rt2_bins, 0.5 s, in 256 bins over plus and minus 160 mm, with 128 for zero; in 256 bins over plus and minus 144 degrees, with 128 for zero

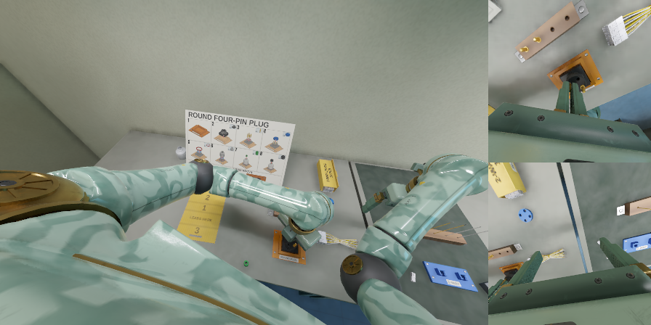R 500 -256 136, 0 0 -100, 25 -97 -1, 110. L 320 -23 65, -1 0 -100, -47 -88 0, 5. Base. Head 28 50. Camera 117 36 621, 56 30 -77, 47 -88 0

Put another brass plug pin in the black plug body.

0 128 128 128 128 128 128 0 128 128 123 128 128 128 255 128 128 128 128 128
